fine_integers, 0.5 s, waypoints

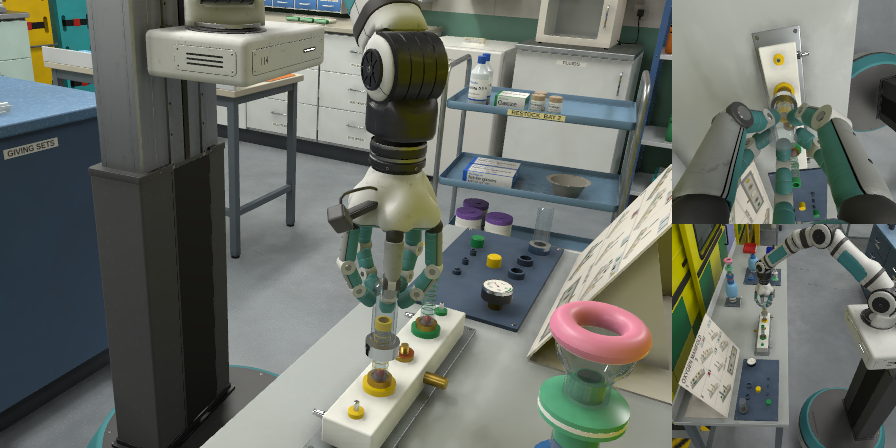R 529 -425 165, 0 0 -100, -36 93 0, 23, tips 0 -20 147, 19 -6 147, 11 15 146, -12 15 147, -19 -7 147. Base. Camera 720 -1065 515, -35 86 -38, 92 39 4
52882,-42496,16511,5758,-30862,24,2317,0,-2047,14661,1860,-638,14714,1149,1490,14601,-1198,1535,14655,-1883,-660,14698,0,0,0

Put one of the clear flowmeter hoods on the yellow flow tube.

52873,-42520,13037,8067,-30351,29,861,0,-668,13963,-226,-294,13603,240,104,13712,-362,-136,13660,103,-29,13507,-3,2,0
